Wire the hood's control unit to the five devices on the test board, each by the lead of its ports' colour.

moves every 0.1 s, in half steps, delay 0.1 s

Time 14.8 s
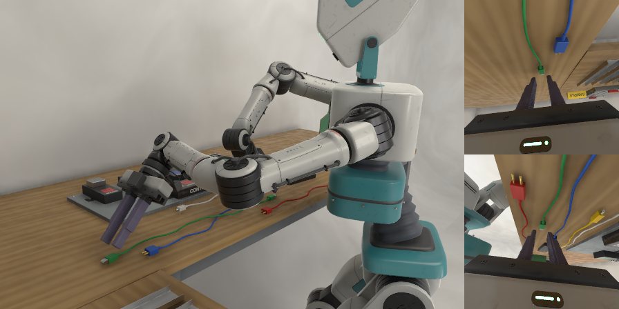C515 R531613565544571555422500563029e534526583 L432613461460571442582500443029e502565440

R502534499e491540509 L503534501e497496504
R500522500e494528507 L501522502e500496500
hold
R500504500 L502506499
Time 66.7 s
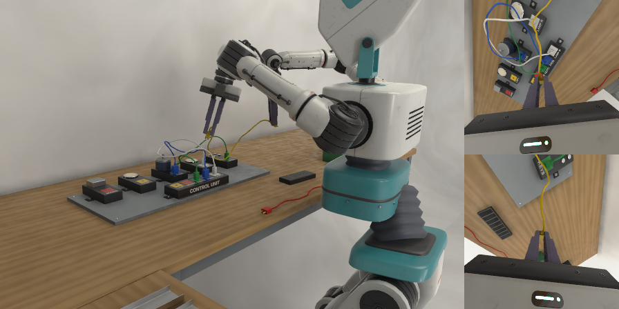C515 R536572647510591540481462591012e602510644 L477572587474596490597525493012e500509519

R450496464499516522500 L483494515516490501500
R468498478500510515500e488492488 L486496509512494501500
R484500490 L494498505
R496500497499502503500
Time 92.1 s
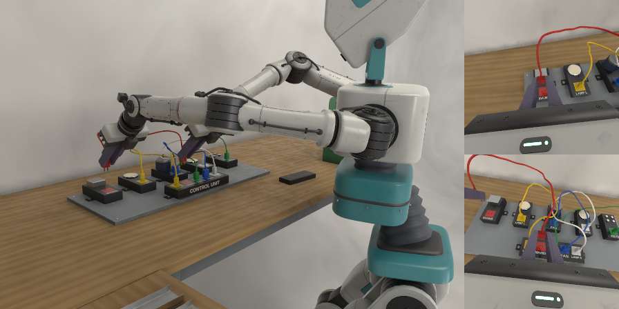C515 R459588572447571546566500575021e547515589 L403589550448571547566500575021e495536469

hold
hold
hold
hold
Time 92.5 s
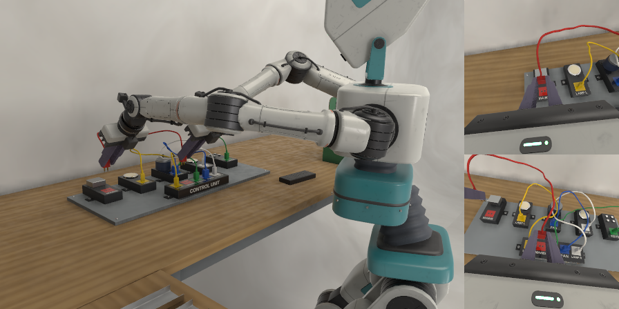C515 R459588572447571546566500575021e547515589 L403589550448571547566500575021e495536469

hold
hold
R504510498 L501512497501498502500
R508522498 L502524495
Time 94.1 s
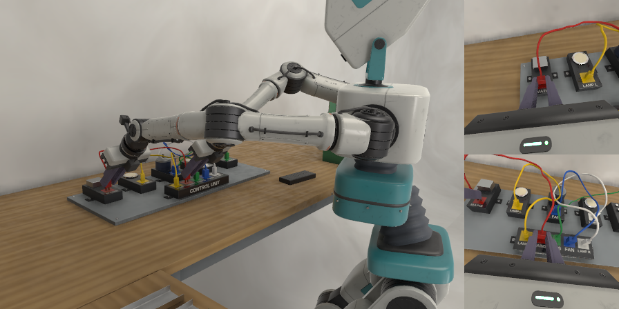C515 R462603573447572546566500575021e545524591 L404604548447571546566500575021e494542467

R503524496498500496500 L505530496496500497500
R505532496497500495500e494526505 L506542495496500495500
R506536493e495528509 L507552492494500492500
R506542493494500492500e496528511 L509560491490500489500
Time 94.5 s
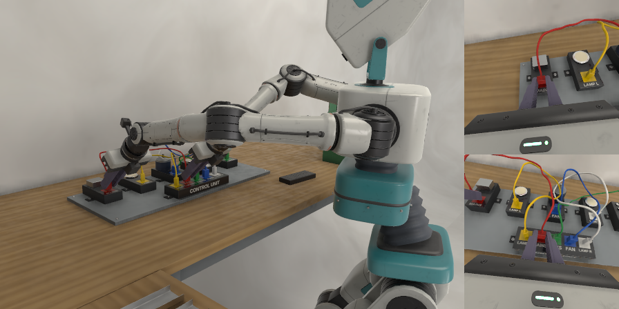C515 R462605572447571547566500575021e544526591 L404606548446570547566500575021e494543467

R506534493e498522510 L511556490
hold
R506536493493498490500
hold
hold
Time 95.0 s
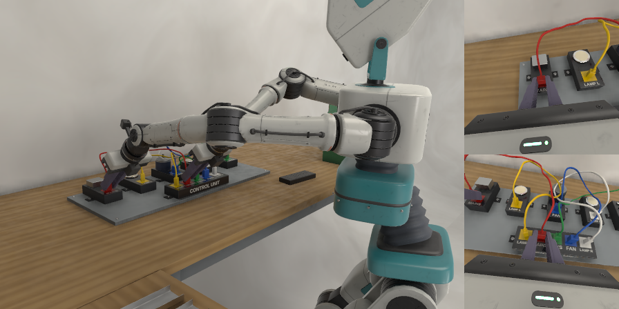C515 R462606573447571547566500575021e543529592 L404607548446570547565500576021e494544468

R504526494494500492500 L507542492491500491500
R503518496497500493500 L505528496495500494500
R501506497497500495500 L503512496496502495500
R501498497 L502496499498502496500
R502496499498498496500 L500494500499500498500
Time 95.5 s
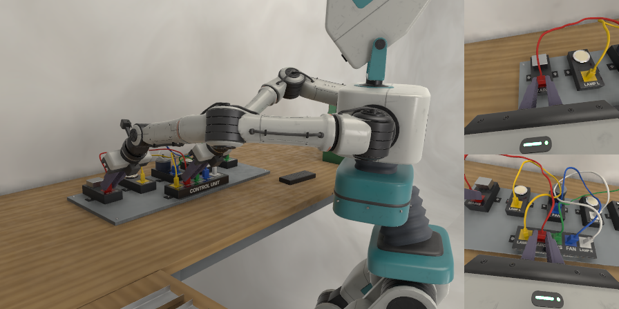C515 R462606573447571547566500575021e544528592 L404607548446570547566500575021e494543467

hold
R501496497500500500500
hold
R501496497500500500510 L502494499500500500510
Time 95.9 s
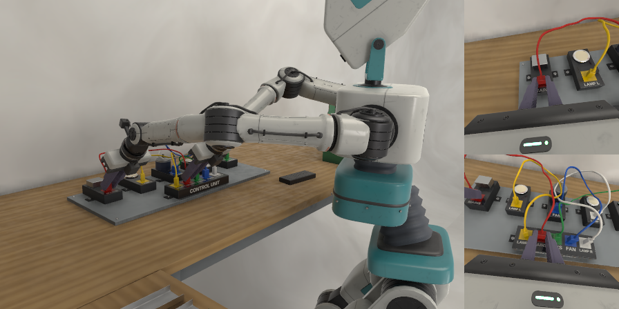C515 R462606573448572546566500575021e544528593 L404607548447571546566500575021e494543467

hold
hold
hold
R503500501 L502500499500500500500
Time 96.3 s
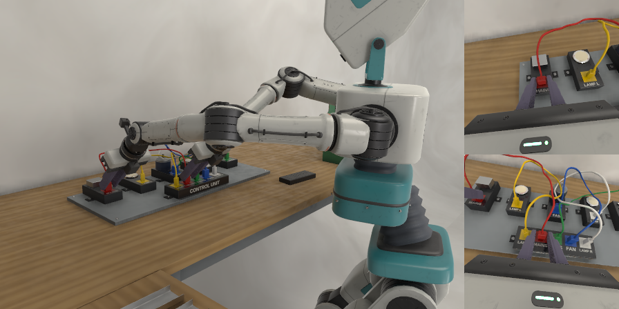C515 R462605572448572546566500575031e544528593 L404605548447571546566500575031e494542468

R504494498 L505494496
R508484494 L512478488
R515470489 L522460476
R520460486 L533446467499500498500
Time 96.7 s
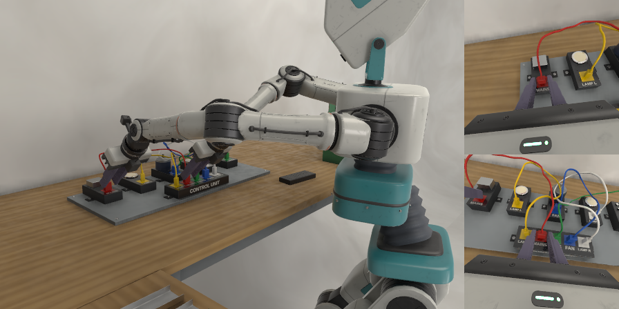C515 R463603572448572546566500575031e544526593 L405603547447571546566500575031e494540465

R529452482498500496500 L544438453496500495500
R536444479496500495529 L554434442495500494529
R541438479495500494500 L562438429494500492500e531452419
R545438479494500492500 L564448419491502491500e535462420
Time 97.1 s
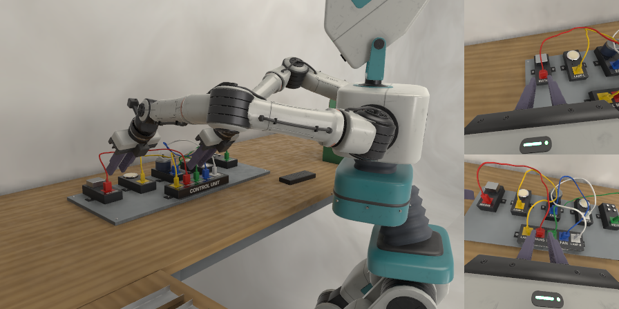C515 R470591567449574544566500575031e548517595 L416588535449574544565500576031e500527446

R547440483491500491500 L567454416490502489500e539474422
R546446485491502491500 L566458419490500489500e542482425
R542454487494502492500 L559462428493500490500e538488438
R534464488494500492500 L549468440493500490500
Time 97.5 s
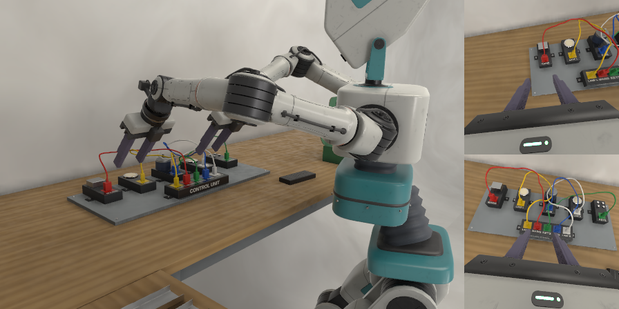C515 R479579564454579540566501575060e551510598 L429578519453579540566501575060e507523433

R525474493495500494500 L534480455
R516482497 L520488473496502495500
R508492498499500498500 L509494487
L503498496
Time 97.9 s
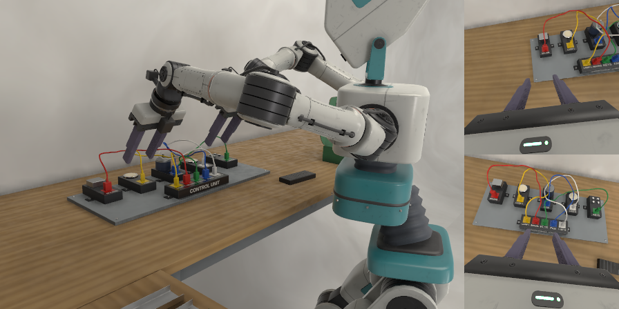C515 R486572562457582537566500575060e554506600 L438573509457582538566500575060e512523424

hold
hold
hold
hold
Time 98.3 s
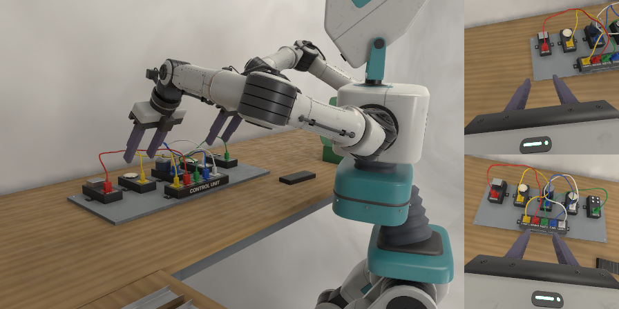C515 R486572562457582537566500575060e554507600 L438572509457582537566500575060e512523424

hold
hold
hold
hold
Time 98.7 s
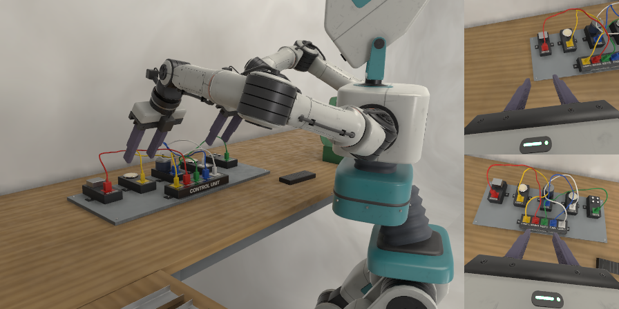C515 R486572562457582537566500575060e554507600 L438573509457582537566500575060e512523424

hold
